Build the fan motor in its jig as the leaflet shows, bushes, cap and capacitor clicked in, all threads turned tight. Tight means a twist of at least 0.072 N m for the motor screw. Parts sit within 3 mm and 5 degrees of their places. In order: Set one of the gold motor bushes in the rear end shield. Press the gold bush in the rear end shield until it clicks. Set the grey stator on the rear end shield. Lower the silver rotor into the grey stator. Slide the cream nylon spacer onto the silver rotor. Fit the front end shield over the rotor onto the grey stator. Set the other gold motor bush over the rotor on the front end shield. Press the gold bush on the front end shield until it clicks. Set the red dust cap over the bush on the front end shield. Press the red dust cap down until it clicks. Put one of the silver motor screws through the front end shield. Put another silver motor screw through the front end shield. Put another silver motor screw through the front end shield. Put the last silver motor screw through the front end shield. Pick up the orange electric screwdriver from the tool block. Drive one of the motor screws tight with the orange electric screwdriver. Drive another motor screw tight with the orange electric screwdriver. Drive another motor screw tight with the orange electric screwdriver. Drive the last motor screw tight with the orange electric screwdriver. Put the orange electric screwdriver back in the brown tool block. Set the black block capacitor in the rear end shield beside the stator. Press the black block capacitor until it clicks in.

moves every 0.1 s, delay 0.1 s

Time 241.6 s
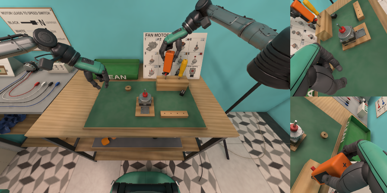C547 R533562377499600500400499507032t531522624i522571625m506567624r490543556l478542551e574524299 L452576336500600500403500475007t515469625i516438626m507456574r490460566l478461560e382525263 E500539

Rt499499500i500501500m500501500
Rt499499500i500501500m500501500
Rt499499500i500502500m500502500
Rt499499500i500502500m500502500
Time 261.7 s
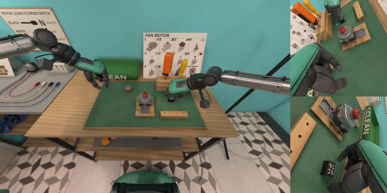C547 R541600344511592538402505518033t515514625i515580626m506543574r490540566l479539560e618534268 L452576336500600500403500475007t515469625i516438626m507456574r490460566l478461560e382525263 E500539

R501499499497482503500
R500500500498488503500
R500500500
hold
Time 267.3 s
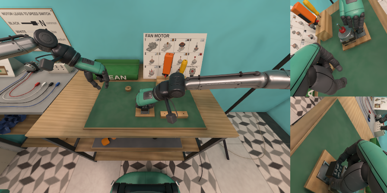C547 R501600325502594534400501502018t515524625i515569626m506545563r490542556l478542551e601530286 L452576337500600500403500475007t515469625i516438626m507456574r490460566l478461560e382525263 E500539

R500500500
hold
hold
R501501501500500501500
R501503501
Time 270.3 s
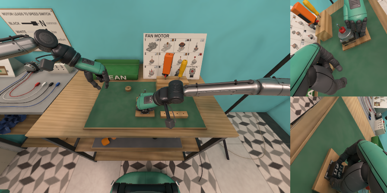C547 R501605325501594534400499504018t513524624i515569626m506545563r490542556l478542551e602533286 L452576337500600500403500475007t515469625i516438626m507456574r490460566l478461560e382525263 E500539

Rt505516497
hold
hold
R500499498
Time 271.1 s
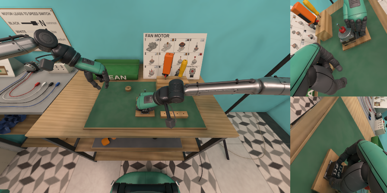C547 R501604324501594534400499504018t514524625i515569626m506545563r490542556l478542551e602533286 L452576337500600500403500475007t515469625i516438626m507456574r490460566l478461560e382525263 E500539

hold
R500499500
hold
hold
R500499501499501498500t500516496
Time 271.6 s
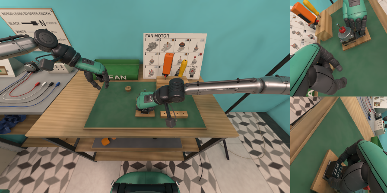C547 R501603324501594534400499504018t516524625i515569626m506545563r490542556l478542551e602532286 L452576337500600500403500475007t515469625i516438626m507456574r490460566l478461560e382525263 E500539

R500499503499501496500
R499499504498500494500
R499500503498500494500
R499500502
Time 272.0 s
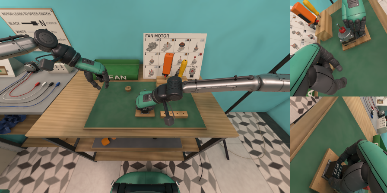C547 R501603325505595532400504505018t516524625i515569626m506545563r490542556l478542551e600531287 L452576337500600500403500475007t515469625i516438626m507456574r490460566l478461560e382525263 E500539

R500502501
R500503500
R500504500
R500503500
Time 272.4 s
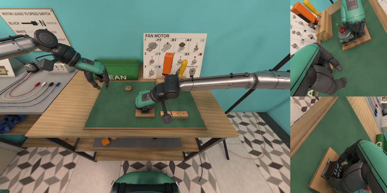C547 R501604326508595531400507505018t515524625i515569626m506545563r490542556l478542551e598531288 L452576337500600500403500475007t515469625i516438626m507456574r490460566l478461560e382525263 E500539

R500504500
hold
hold
hold
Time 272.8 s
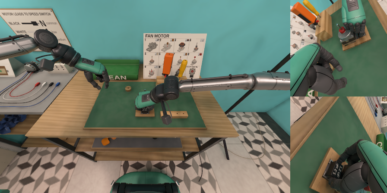C547 R501604326508595531400507505018t515523625i515569626m506545563r490542556l478542551e598531289 L452576337500600500403500475007t515469625i516438626m507456574r490460566l478461560e382525264 E500539

R501502500
R501502499
R501503498500499500500
hold
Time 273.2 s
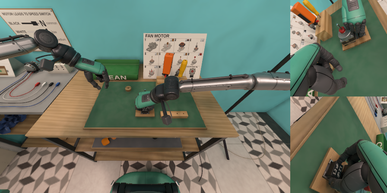C547 R501604325508595532400507505018t515523625i515569626m506545563r490542556l478542551e598531289 L452576337500600500403500475007t515469625i516438626m507456574r490460566l478461560e382525264 E500539

R501502498
hold
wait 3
R500502498
Re499497501
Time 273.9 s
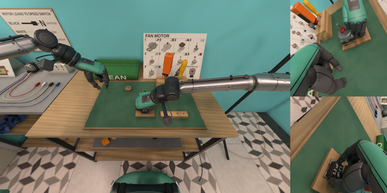C547 R501605325507594532400506504018t515524625i515569626m506545563r490542556l478542551e599531288 L452576337500600500403500475007t515469625i516438626m507456574r490460566l478461560e382525263 E500539

R500502497
hold
hold
hold
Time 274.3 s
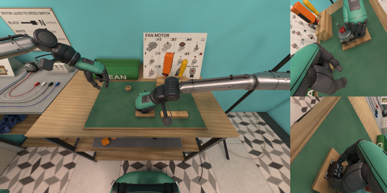C547 R501605324508594532400507504018t514524625i515569626m506545563r490542556l478542551e598530288 L452576336500600500403500475007t515469625i516438626m507456574r490460566l478461560e382525263 E500539

hold
hold
R500500497
R500500496
hold
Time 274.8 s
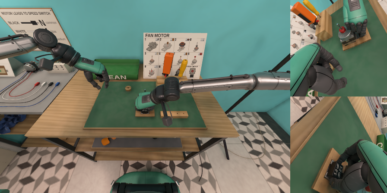C547 R501605324508594532400507504018t514524625i515569626m506545563r490542556l478542551e598530288 L452576336500600500403500475007t515469625i516438626m507456574r490460566l478461560e382525263 E500539

R500501496
hold
hold
R500500498t505519495i503481494
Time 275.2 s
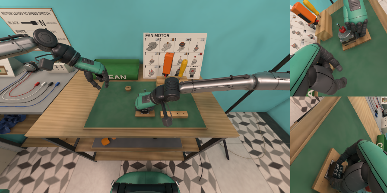C547 R501605324508594532400507505018t513524625i515569626m506545563r490542556l478542551e598531288 L452576336500600500403500475007t515469625i516438626m507456574r490460566l478461560e382525263 E500539

R500500499t504518496i503482495
Rt501506499i501494499
Rt499499500i500501500
Rt499499500i500502500
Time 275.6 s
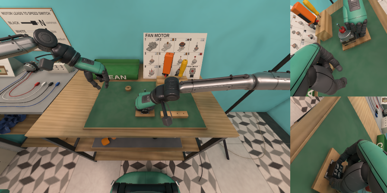C547 R501605325508595532400507504019t513523625i515570626m506545563r490542556l478542551e598531288 L452576336500600500403500475007t515469625i516438626m507456574r490460566l478461560e382525263 E500539

Rt500498500i500502500
Rt500498500i500502500
Rt501495500i500505500m500500502r500499501l500499501
Rt501497500m500499506r500497503l500500503
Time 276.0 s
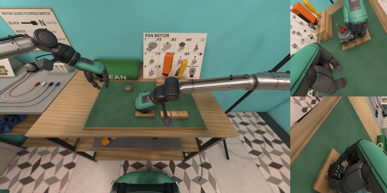C547 R501605324508595532400507504023t513521625i515572626m506545563r490542556l478542551e598531288 L452576336500600500403500475007t515469625i516438626m507456574r490460566l478461560e382525263 E500539

Rt502498500i501504500m500498507r500498506l500499504
Rm500499507
Rt501500500m500500505r500500503l501497504
Rr500500502l501498503
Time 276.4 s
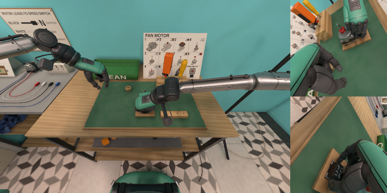C547 R501605324508595532400507504026t514518625i515576626m506543571r490540562l478541555e598531288 L452576336500600500403500475007t515469625i516438626m507456574r490460566l478461560e382525263 E500539

Rm500501502r500500502l501499503
R500497500i500501500r500500502
R500493500500500499500r500500502
R500489500i500499500l500500501
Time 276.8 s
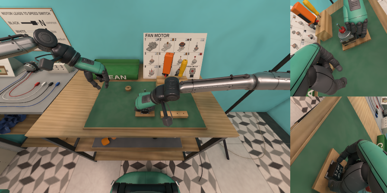C547 R501604324508595531400507504027t515518625i515576626m506544574r490540564l479539559e598530288 L452576336500600500403500475007t515469625i516438626m507456574r490460566l478461560e382525263 E500539

R499489500r500500501
R500490500499500500500
R500491500
hold
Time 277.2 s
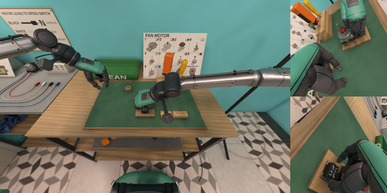C547 R501600324508595531400507504026t515518625i515575626m506544574r490540566l479539560e599529288 L452576336500600500403500475007t515469625i516438626m507456574r490460566l478461560e382525263 E500539

hold
hold
Rt501506500i500495500
R500499500
Rt500506500i499495500
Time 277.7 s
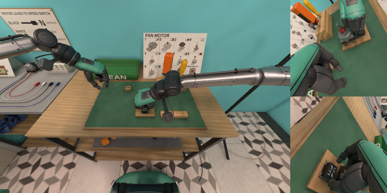C547 R501599324508595531400507504025t515519625i515574626m506544574r490540566l479539560e599528288 L452576336500600500403500475007t515469625i516438626m507456574r490460566l478461560e382525263 E500539

Rt500505500i500495500
Rt500505500i500494500
Rt500505500i500494500
Rt500505500i500494500
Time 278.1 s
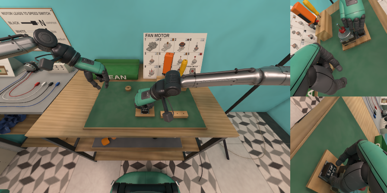C547 R501599324508595531400507504013t515527625i515566626m507544574r490540566l479539560e599528288 L452576336500600500403500475007t515469625i516438626m507456574r490460566l478461560e382525263 E500539

Rt500505500i501494500
Rt500505500i501494500
Rt500506500i501494500
Rt499506500i500494500
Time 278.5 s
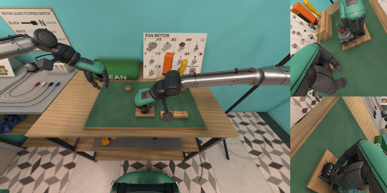C547 R501599324508595531400507504003t515534625i516559626m507544574r490540566l479539560e599528288 L452576336500600500403500475007t515469625i516438626m507456574r490460566l478461560e382525263 E500539

Rt499506500i500494500
Rt500506499i501494499
Ri501494499
Rt501513495i502487495m500500498r500501499l500501498
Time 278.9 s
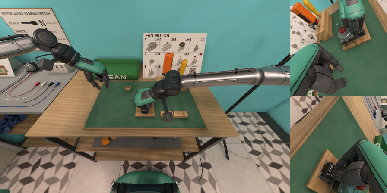C547 R501599324508595531400507504000t515540625i517552626m506544574r490540566l479539560e599528288 L452576336500600500403500475007t515469625i516438626m507456574r490460566l478461560e382525263 E500539

Rt501515494i502485494m500500497r500500497l501500497
Rt501505498i501495498m500500497l501501497
Rt501503499i501496499m500500497r500500497l501500497
Ri501496499m500500497r500500497
R500501500m500500497r500501498l500501498
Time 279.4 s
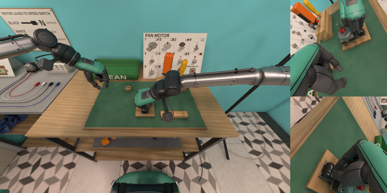C547 R501599324508595531400507504000t515541624i517552626m507544570r491540562l479540556e599528288 L452576336500600500403500475007t515469625i516438626m507456574r490460566l478461560e382525263 E500539

R500505501r499501499
R500510501i501496499
R500513501
R501515501t501504498l500500501
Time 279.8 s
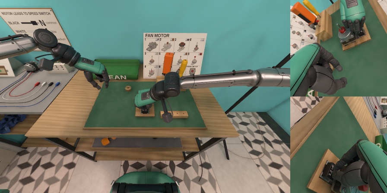C547 R501601325508595531400507504000t515540624i517551625m507544568r490541560l479541554e598529288 L452576337500600500403500475007t515469625i516438626m507456574r490460566l478461560e382525263 E500539

R502519502
R503523502t501512496i501494497m500500501r500500501l500499501
R504523502t503523492i503485493r500501500
R505523502t504533486i505477487m500500498r500501498l500500498
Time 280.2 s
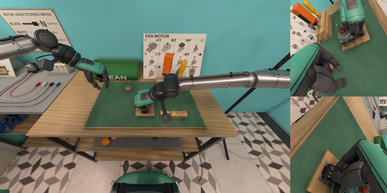C547 R499602326507594533400506504000t514537625i518546624m507544568r490541561l478540555e598530290 L452576337500600500403500475007t515469625i516438626m507456574r490460566l478461560e382526265 E500539

R506523502m500500497
Rt506532486m500500497r500501497l501501498
Ri504480488m500500497r500501497l501501498
R510517501t507497503i499506503m500500501r500500499l501500500e500501500
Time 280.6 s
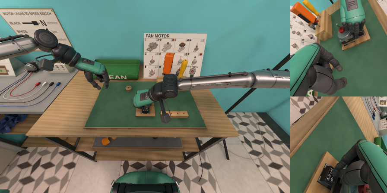C547 R499602326506594533400505503000t508552620i519540621m507544565r490542558l479541553e598531290 L452576337500600500403500475007t515469625i516438626m507456574r490460566l478461560e383525264 E500539

R512508500t509519492i503485491m500499502r500499502l500499502
R511501500m500500501r500500501l500500501
R508494501t510520490m500500498r500501499l500501499
R503490501t507492504i498512505m500499501r500500501l501500500
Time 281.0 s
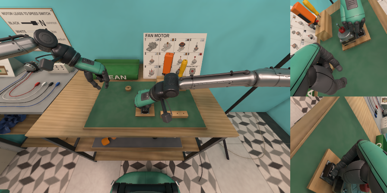C547 R501602325508595531400507504000t508552621i519538621m506545566r490542559l478541553e597529289 L452576336500600500403500475007t515469625i516438626m507456574r490460566l478461560e382525263 E500539

R500491500m500498504r500499504l501499503
Rt506492504i498511503m500499506r500498505l500498505
Ri499508502m500500506r500499505l500499504
R500500500i500508502l500500503
